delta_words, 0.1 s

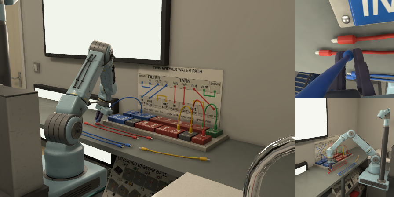R -283 433 1557, -34 94 2, 70 27 -66, 12. Base. Camera 474, 0 19 98, 100 -2 0

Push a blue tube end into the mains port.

R right 18 up 36 away 15 tipaway 3 cw 2 tipright 4 close 12 B500500500
